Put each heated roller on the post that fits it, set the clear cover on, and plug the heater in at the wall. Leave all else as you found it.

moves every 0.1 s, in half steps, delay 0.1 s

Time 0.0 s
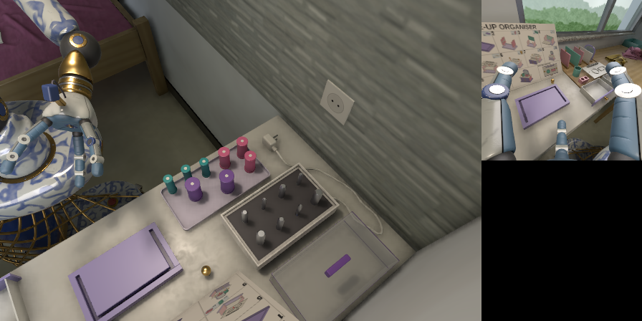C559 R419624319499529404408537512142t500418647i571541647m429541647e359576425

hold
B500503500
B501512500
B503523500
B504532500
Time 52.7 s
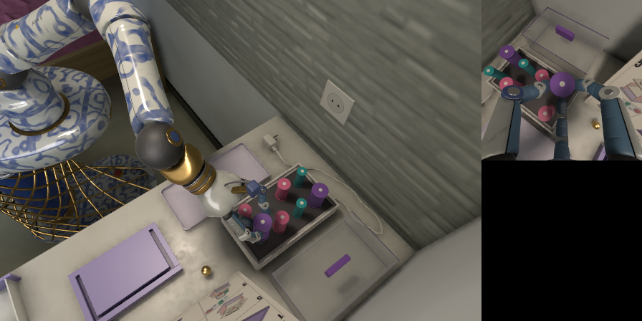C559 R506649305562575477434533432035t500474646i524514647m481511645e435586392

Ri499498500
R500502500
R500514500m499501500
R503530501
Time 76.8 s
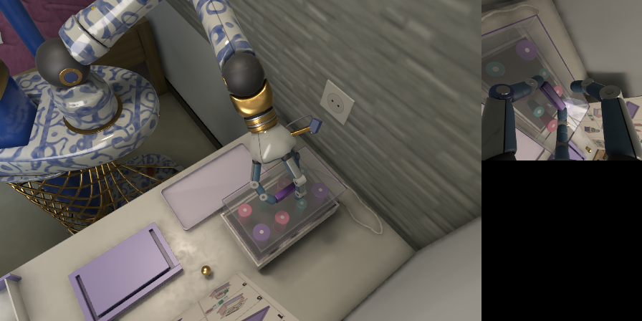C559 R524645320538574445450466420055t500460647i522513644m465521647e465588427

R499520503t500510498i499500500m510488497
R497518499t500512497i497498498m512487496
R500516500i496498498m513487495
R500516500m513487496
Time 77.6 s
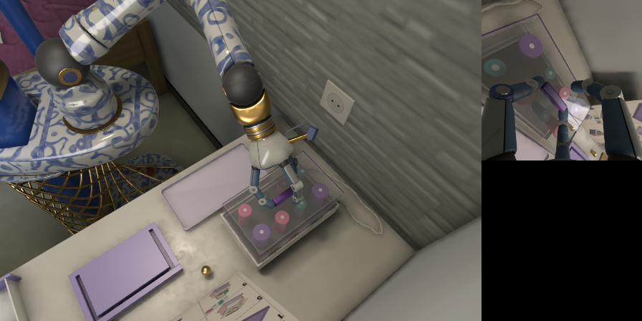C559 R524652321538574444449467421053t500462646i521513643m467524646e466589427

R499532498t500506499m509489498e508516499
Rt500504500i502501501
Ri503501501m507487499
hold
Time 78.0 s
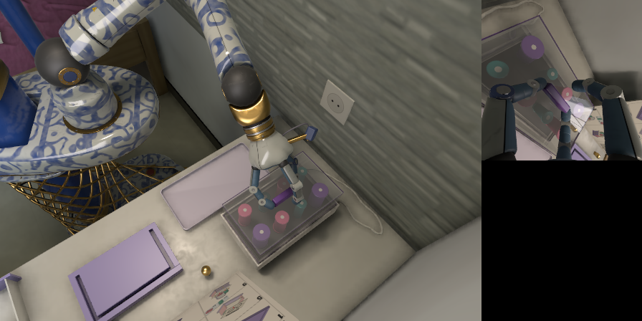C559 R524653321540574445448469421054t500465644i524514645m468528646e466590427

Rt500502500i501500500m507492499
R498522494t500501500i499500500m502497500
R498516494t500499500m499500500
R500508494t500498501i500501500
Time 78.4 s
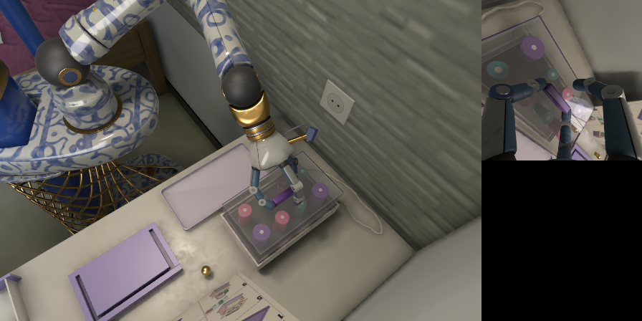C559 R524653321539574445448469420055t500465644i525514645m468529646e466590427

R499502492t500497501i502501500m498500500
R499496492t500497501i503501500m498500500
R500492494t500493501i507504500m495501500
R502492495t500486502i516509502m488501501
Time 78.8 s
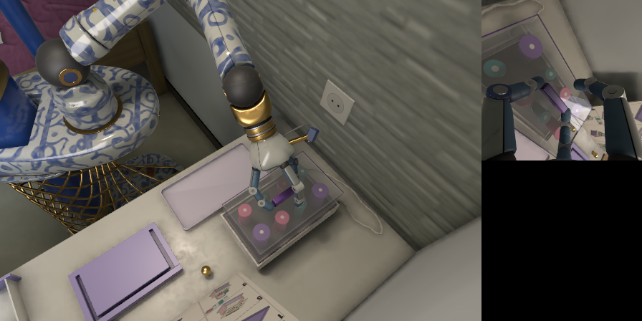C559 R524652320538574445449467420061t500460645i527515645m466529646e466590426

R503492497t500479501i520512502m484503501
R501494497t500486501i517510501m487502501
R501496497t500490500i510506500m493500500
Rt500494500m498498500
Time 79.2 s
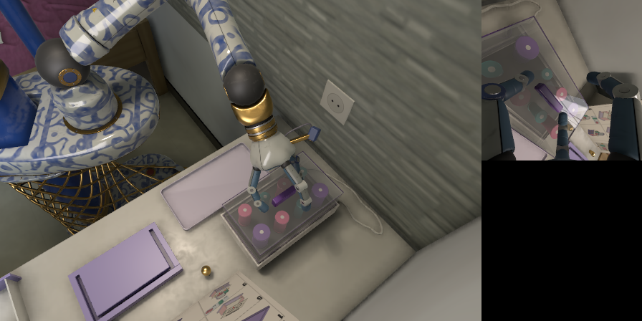C559 R525650319538574445450467420097t500443646i547527647m450531647e466589426

R504498498i502501500
R503498497
R503494497t500499500
R501476497
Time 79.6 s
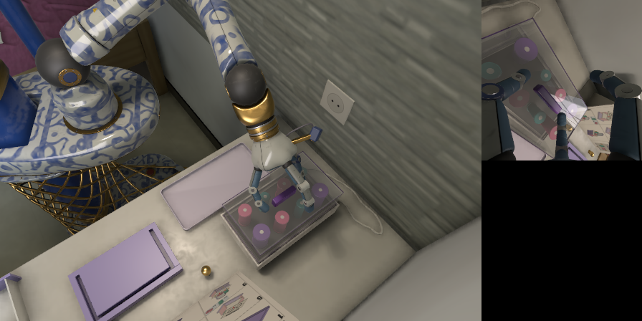C559 R525649319538574445450466420102t500438646i549529647m449529647e466589425

R500458500t500503501
R500454500t500503501e494490502
R500462500t500503500e496494502
R500478500e498496501
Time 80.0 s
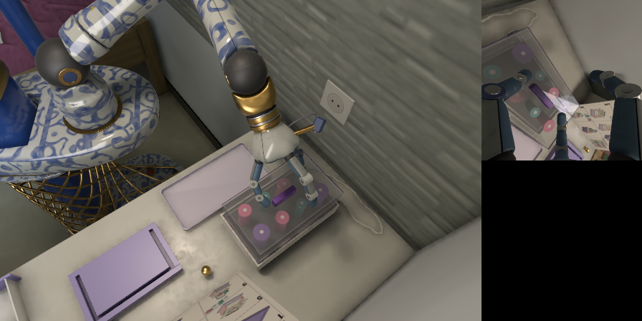C559 R525641319538574445450466420101t500441647i549529647m449529647e465587425

hold
hold
hold
R498500510497486503500t500505500i496497500m504498500
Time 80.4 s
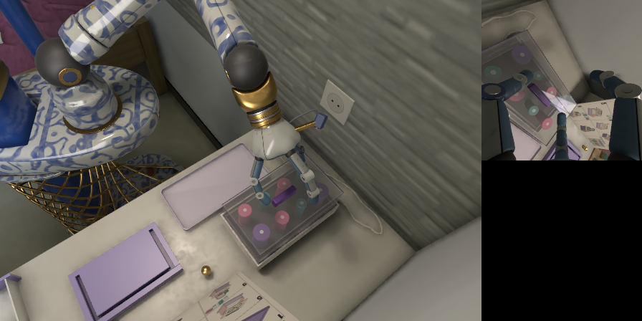C559 R525640319538574445450466420100t500442647i549529647m449529647e465587426

R496502521494472507500t500510500i491495500m509495500
R494502533490460508500t500510500i490494500m510494500
R494502537489452511500t500508500i490494500m510494500e463452500
R493502540488448514500t500506500i490494500m510494500
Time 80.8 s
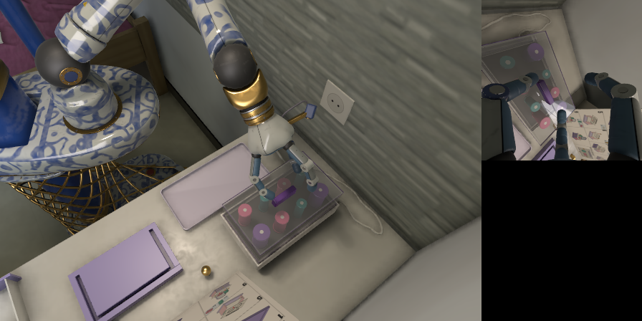C559 R524640325547574452476458412077t500453647i540523647m459523647e458578426

R494504542488446514500t500510500i490495500m511494500
R494504542488446514500t500511500i495497500m505497500
R491502541488446514500t500505500i496498500m505497500
R493504540489448515500i497498499m503499499e478472488
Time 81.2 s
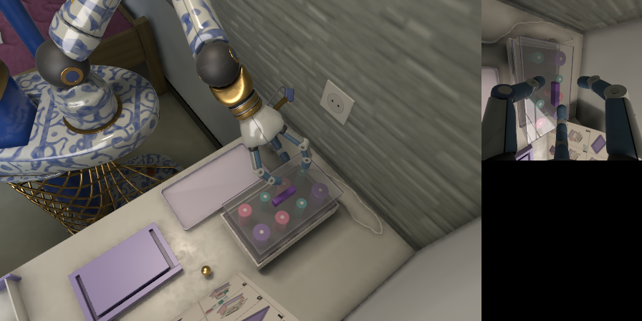C559 R523641335556575466516450415057t500464647i531518647m468518647e450568423

R493504540489446515500t500504499i493496498m508496498e484480487
R494504542488446514500t500502500i499500500m501500500e483480485
R493502540488448514500i502501500e485480485
R495502541488446514500e489484485
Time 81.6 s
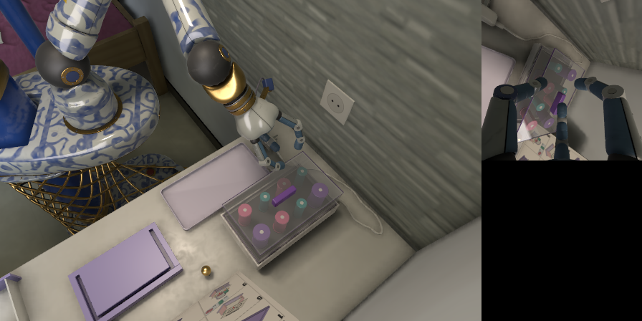C559 R522642344558579482553447434051t500465647i528516646m471517646e447563420

R495504541488446514500
R493504540488446514500m499500500
R493504540489446515500
R495504539489448515500
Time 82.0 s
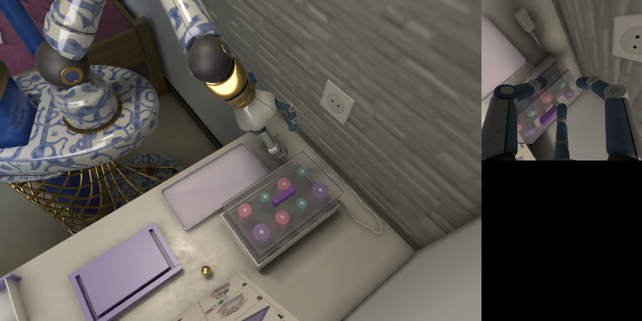C559 R521643352554584496577448462053t500465647i530517646m470517647e445561418

R495506541488448514500e503502497
R494510544488446514500e506504500
R496514543488446514500e508506499
R495518541490448513500e510508498
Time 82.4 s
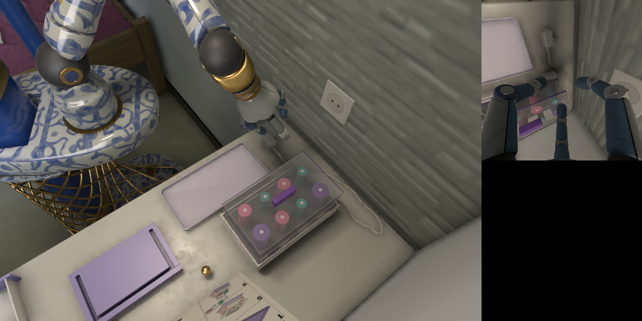C559 R519645362544589508590456501054t500465647i530517646m470517647e445561417

R495524539490450513500
R495530535490454513500
R496536532492460512500
R496548528493466509500
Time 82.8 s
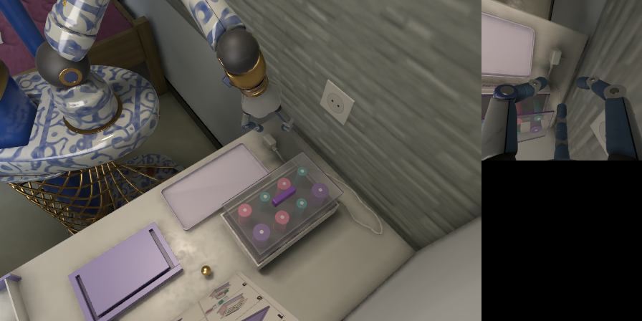C559 R518653371529595515586467540054t500465647i530517646m470517647e448564417

R499560522494472507500e527526508
R497560514495482504500e527526508
R499548509497490503500
R499530503
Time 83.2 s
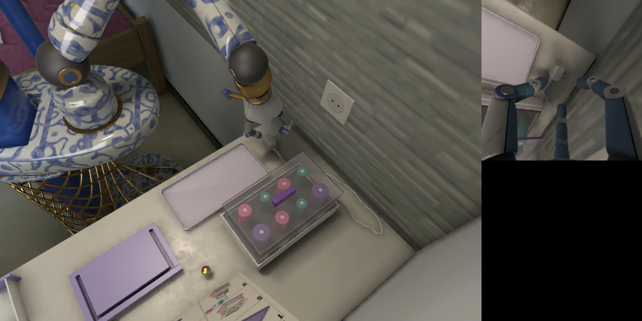C559 R518665375523596515580473554054t500465647i530517646m470517647e454569419

R500514500
hold
hold
hold
R497516497
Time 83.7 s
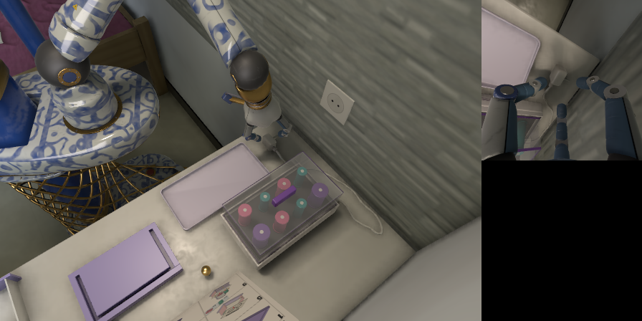C559 R518667375523596515580473554054t500465647i530517646m470517647e454569418

R494536496500498500500
R496546495
R497546497e521522498
R498542501e518522501
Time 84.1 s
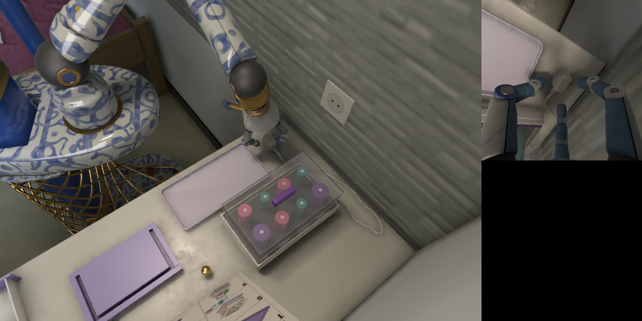C559 R517673374522596516579473555054t500465647i530517646m470517647e457571417

R500534500e514516498
R500518500e507508497
R500504500e502502499
hold
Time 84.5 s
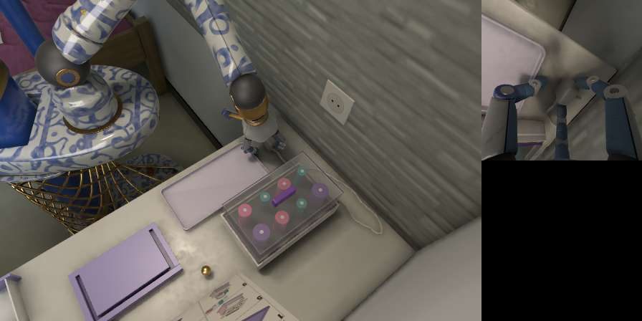C559 R517680374522596516579473555054t500465647i530517646m470517647e460575417

R500500500t500503500i498499500m503499500
Rt500505500i496498500m504497500
Rt500505500m504497500
Rt500504500i496498501m504498500
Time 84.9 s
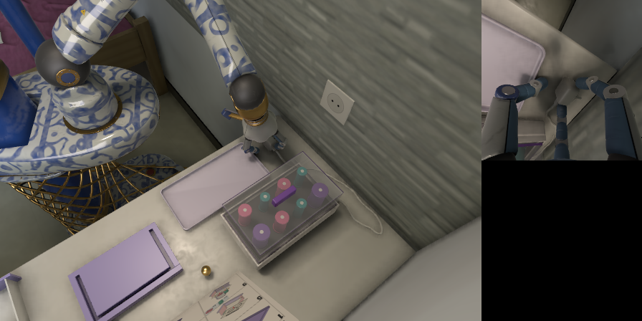C559 R517680374522596515579473555048t500469647i528516646m472516647e460575417

Rt500504499i495497499m506497498
Rt500513495i483490493m517490492
Rt500520490i473485485m527484485
Rt500496502i498501501m501501501
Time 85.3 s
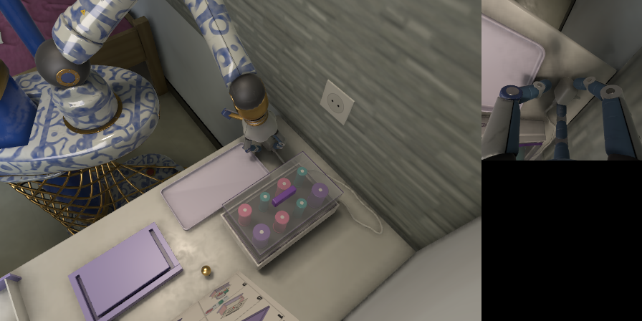C559 R517680374522596515579473555039t500476645i526513646m475513646e460575417

Rt500488505i500504502m499505502
Rt500486505i500505502m499506502
Rt500495501i498505500m502505501
Rt500499500i497504500m503504501
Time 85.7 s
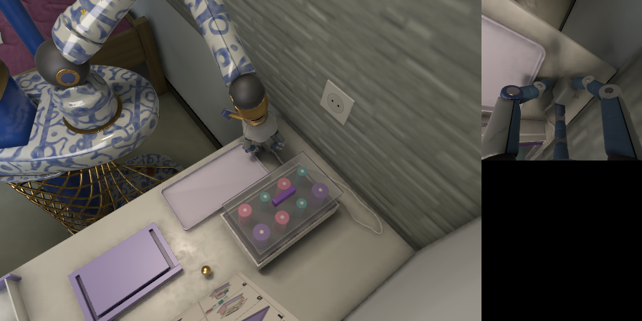C559 R517680374522596515579473555043t500471646i527513647m473513647e460575417

Rt500501500i496503500m503503500
Rm503502500
Rm504501499
Ri495499499m504500499
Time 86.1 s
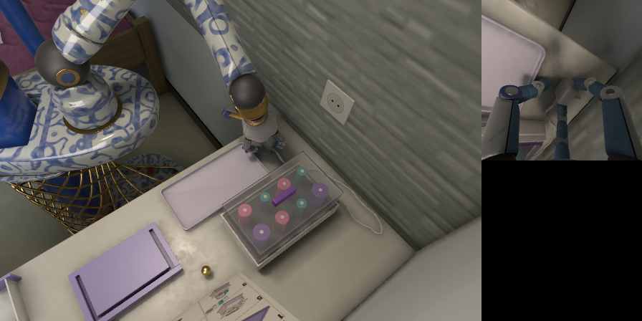C559 R517680374522596515579473555045t500472646i527517648m474516647e460575417

R500494500
R500472500i495498498m504499499
R502444499497500497500i494498498m505498499
R506418498487500490500i494497498e451460523
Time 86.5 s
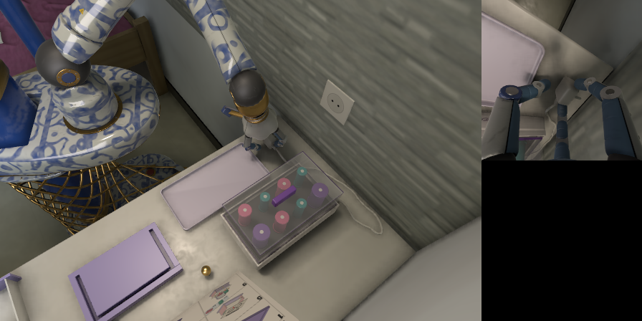C559 R517674374523596515579473555044t500472646i526516647m473516647e457572418

R511406495477500481500e436456538
R515416494468498475500m506498498e432460544
R520434491460498471500i494498498m507498498
R520452491457500470500
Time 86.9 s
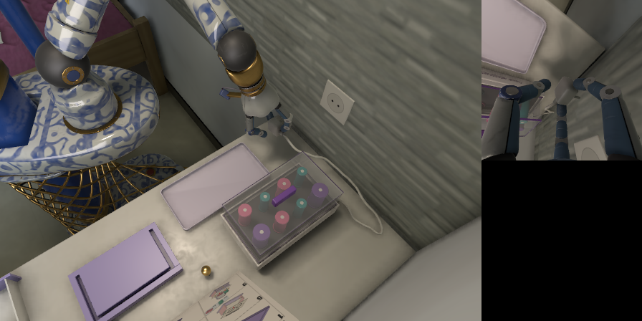C559 R520656372539592494574473562043t500472646i526515647m473515647e443563427

R521462493456500468500i493498499
R523470493456500468500m508498498
R520484490460500471500
R511494491467502479500i493499498m508499497e474446407
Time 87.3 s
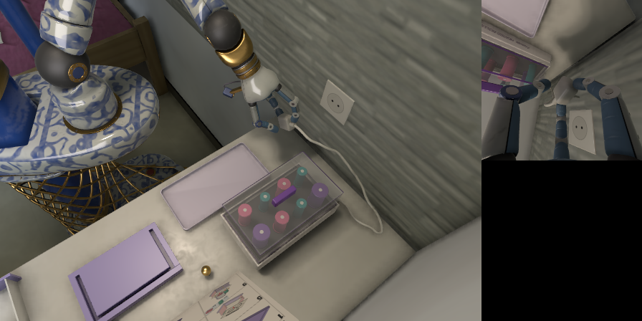C559 R526650370558575468568478570042t500472646i526514647m474514647e434559430

R505490491476502484500m509499497e480442380
R506482493479502485500i492499498e489468418
R515482500479498481500
R516488496472498479500i491499497m509500497
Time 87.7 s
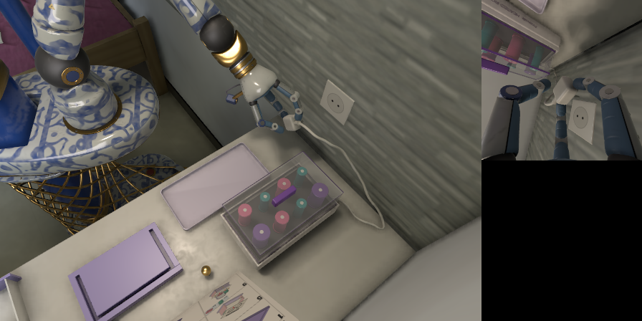C559 R528647368566560455566482573042t500472646i526514647m474514647e432551412

R518488492463500474500
R520490491459500469500
R522490491458500468500
R522488491461500469500i491499498m510500497
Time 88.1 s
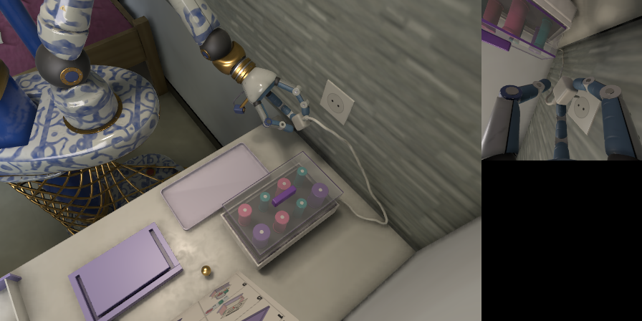C559 R532644366575535443563490577042t500472646i526514646m474514647e438556416

R523488493462500471500i490499498
R525492498468498476500
R525494503475500482500
R516496502485500489500
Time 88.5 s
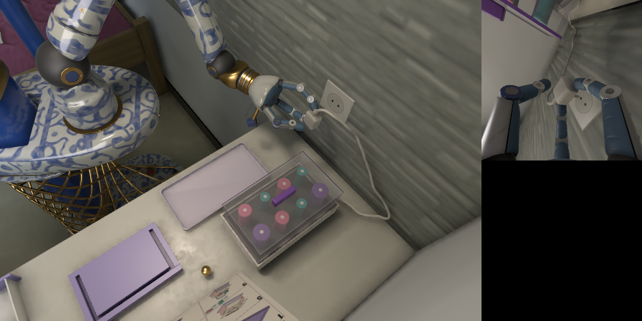C559 R538641365579505439561498579042t500472646i526514647m475514647e449568426

R508498503i489499497m510499497
R503498501
Ri488498497m511499497
hold
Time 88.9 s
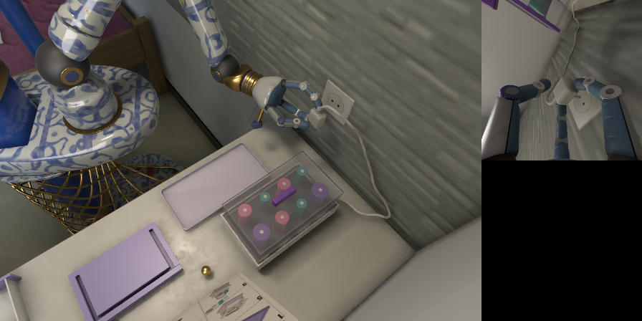C559 R540641365579500439561500579042t500472646i526514647m475514647e453573428

hold
Ri488498497
R500498500
R509488505497496499500i487498497m512499496
R517478510494490500500
R520480511494490500500
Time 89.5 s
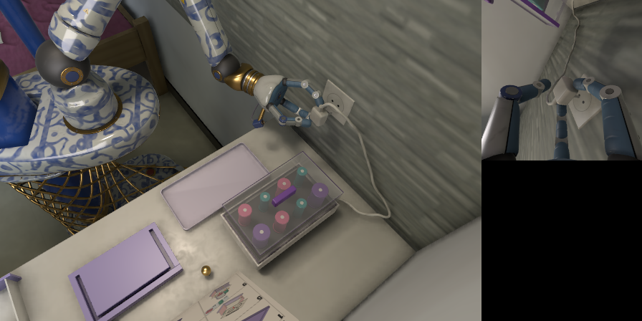C559 R542638366581499442558502581042t500472646i526514647m475514647e452572428

R518490512
R518498512i486498496
R516500513500498500500
R510498509m512499496
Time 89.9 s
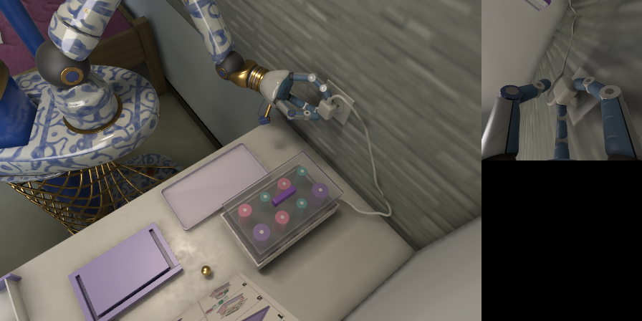C559 R545637369583499444556503582042t500472646i526514647m475514646e452572428

hold
hold
R509500505i485500496
R512500508m512501497
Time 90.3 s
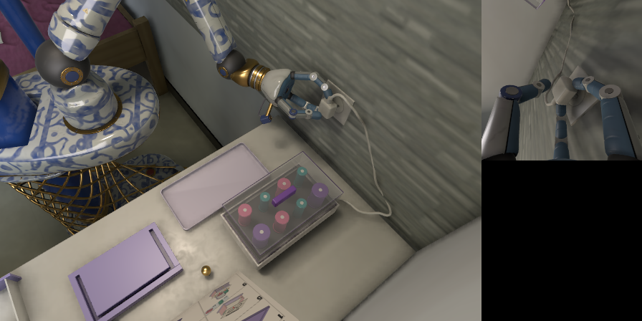C559 R546637369583499444556503583041t500472646i526512646m475512646e452573429

R515498509i485501497m513502497
R515498509t500497500i488505498m510505498
R514500507t500491500i494509499m504510499
Rt500490500i497512499m500512499
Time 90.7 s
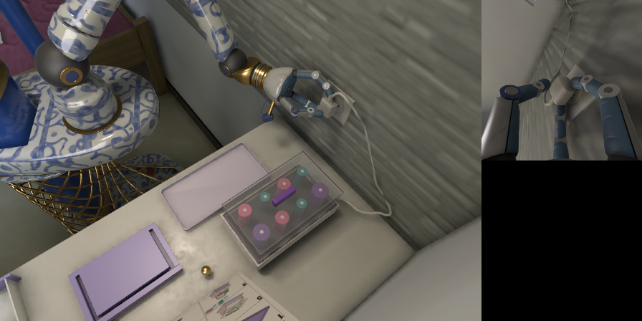C559 R547637371583499444556503583043t500468647i526510646m475512646e452573429

Ri498513499m499513499
Ri498512499m497514500
Ri499511500m495514501
Ri500511500m493514502
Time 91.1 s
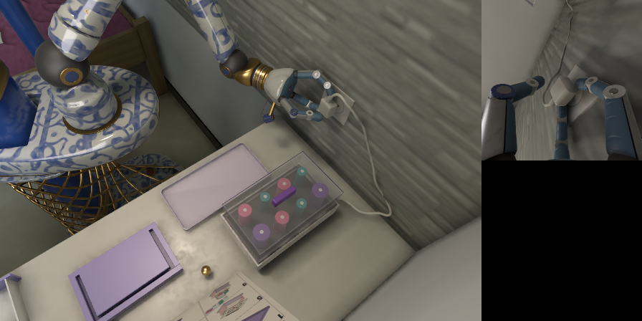C559 R547637370583498444556503583051t500461647i528517645m475515644e453573429

Ri501511500m492514502
R508498508i502511501m491515502
R497498499502494499500i503511501m489515502
R489498489502490499500i504510501m488515502
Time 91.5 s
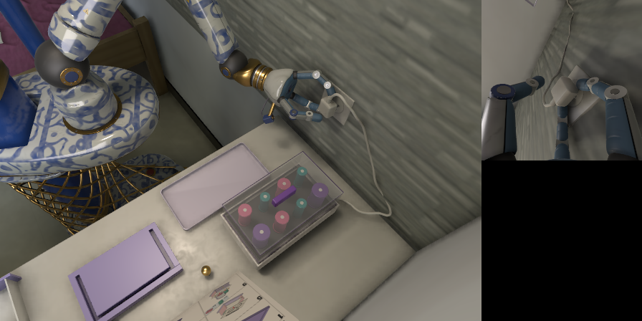C559 R547637369584498446555502584058t500461647i529521646m470521646e453573428

R479500481503488501500i504508500m490511501
R475500476504486500500i504502500m494508500
R474500474504486500500i502494500m500496500
R477500477502486499500t500503500i501492500m498493500
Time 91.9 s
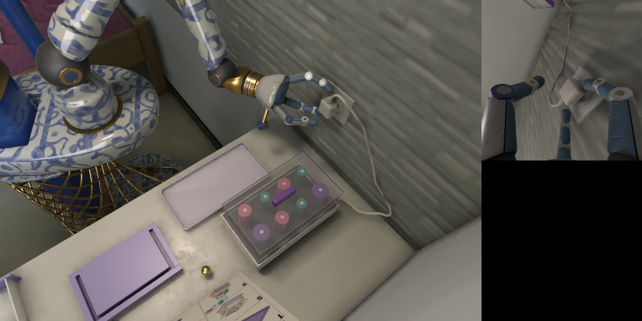C559 R543637366588499453547500588072t500461647i533528646m462531647e452570424

R489498483500482500500t500508500i495491500m504490500
R501498491500474500500t500512500i491492500m508491500
R504498494500466500500t500512500i491493500m510492500
R503500492500464500500t500511500i490494500m510493500
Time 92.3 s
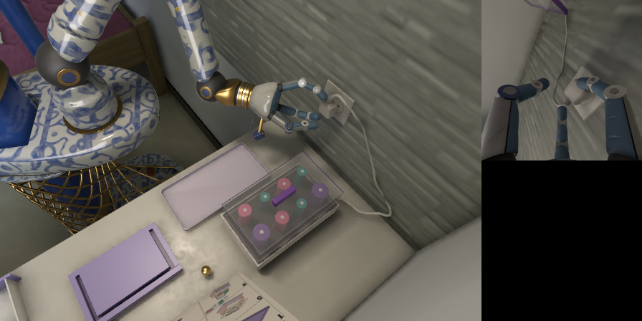C559 R541637363595500468532500595051t500471647i528517646m467520647e454568418

R504500494500468500500t500505500i491494500m511493500
R503500497500474500500t500504500i496497500m511494500
R501500497500484500500i496497500m505497500
R502500499t500501500i499500500m503498499
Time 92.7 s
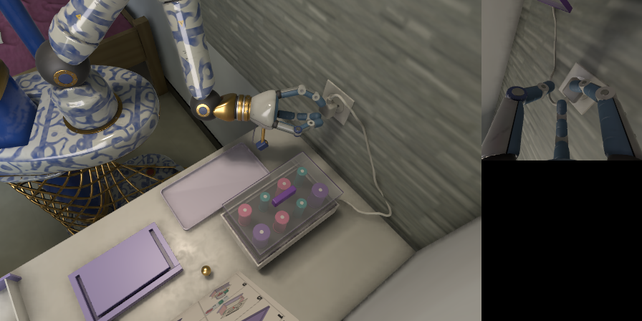C559 R542637363599500489511500599028t500480647i519511647m480512647e458570409

R509500507t500507497i491495496m508495496
R518498512t500501500i499499500m503499500
R521498513t500504499i495497498m506497498
R519500514t500497501i503502502m498502502
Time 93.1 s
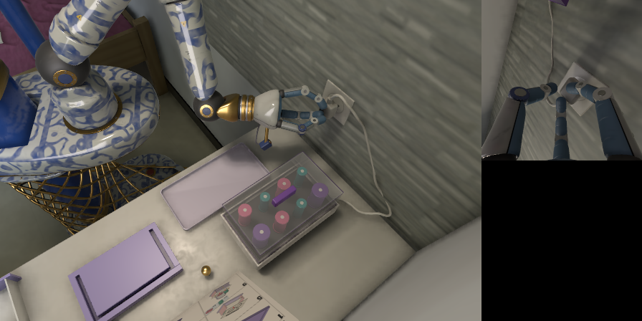C559 R544637364599500490510500599018t500483646i515507645m485507645e458570410

R520502516t500497501m497505503
R521500515i504506503m497507503
R525500518i505508504m496508504
R529500518i507510505m495509504
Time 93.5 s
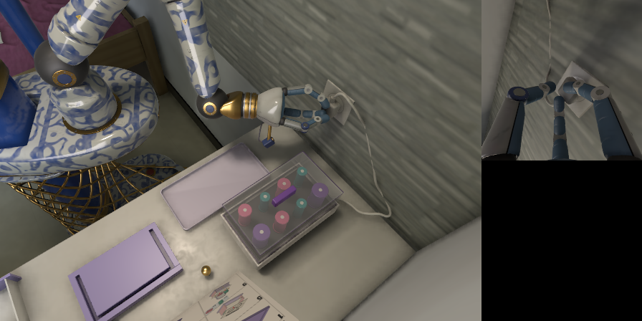C559 R546637366599500489511500599017t500480647i514502643m485502644e458570411

R528502516i508511506m494510505
R528502514i510513507m495515506
Ri511515507m494517506
Ri512517508m493519507
Ri512519508m493521507
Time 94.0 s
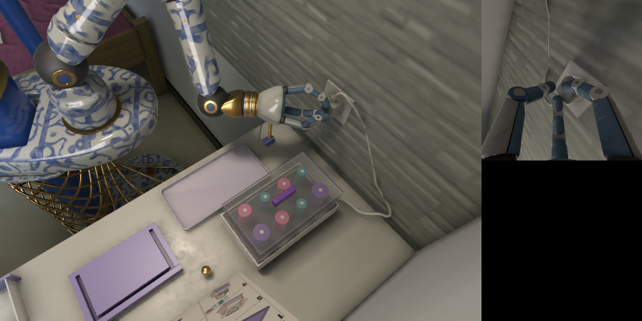C559 R546637366599500489511500599017t500480647i514501643m485501644e458570411

R533502517i513521508m492522507
R536502519i514522508m491523507
Ri514526508m490525507
Ri514524507m489523507
Ri515525507m488525507
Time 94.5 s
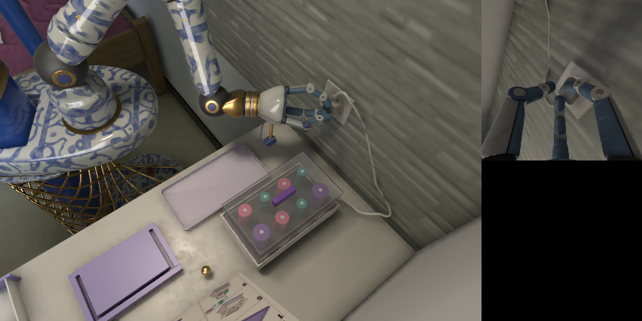C559 R547637366599500488512500599018t500480647i516503645m486504644e458571412

Ri515526507m487526507
Ri515527507m486528507
Rm485529506
R517502515i515528506m484529506
R500500504i515529506m484530506
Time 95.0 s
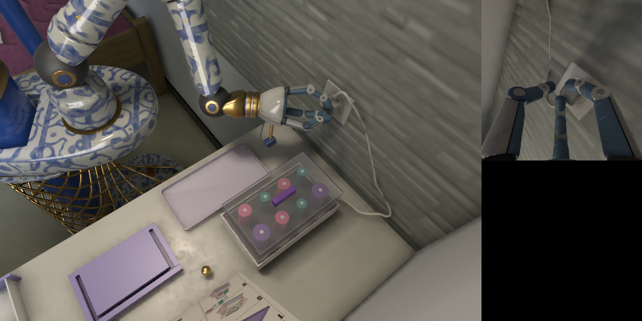C559 R547637365599500488512500599020t500480647i517505646m486506645e458571411

R481502497500498500500i514530505m484529505
R468504496500504500500t500499500i514527504m484526504
R465510504500514500500t500493500i516523500m483523500
R463514511500526500500t500488500i516515497m495492497
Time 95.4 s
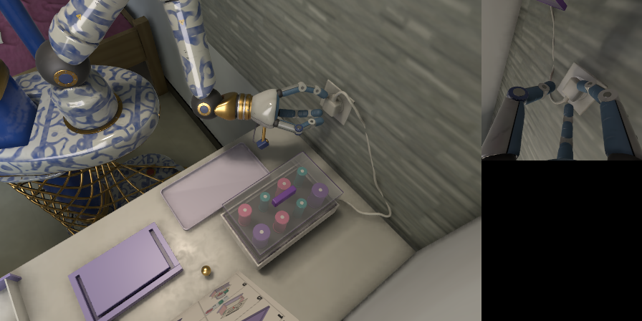C559 R541638364599500486514500599055t500479647i528530651m471534650e457569411

R466516517500532500500t500484500i506491496m497485497
R469518519500534500500t500483500i504487497m495488497
R469520519500534500500i501490499
R468518522500534500500i501495499
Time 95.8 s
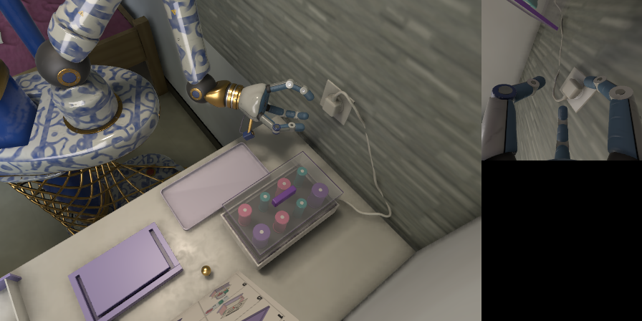C559 R534641367593500464536500593069t500460647i538526647m465522647e454569419

R472516521500532500500m498500500e487506536
R476514516500526500500e490506528
R484510509500516500500
R492504508
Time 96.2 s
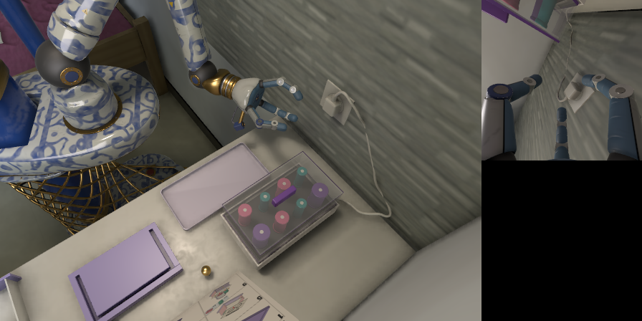C559 R528644370584500446554500584072t500456647i538522647m462522647e451570427

R497500503
hold
hold
hold
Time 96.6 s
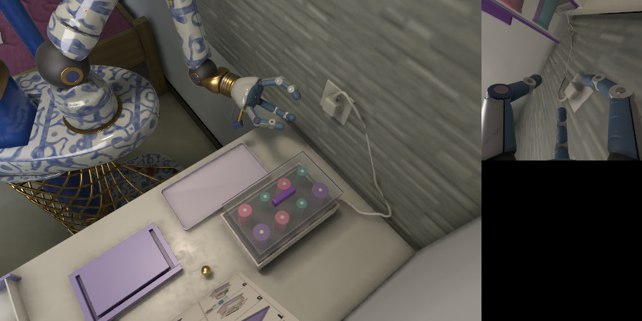C559 R528645371583500445555500583072t500456647i538522647m462522647e451571428

hold
hold
hold
hold
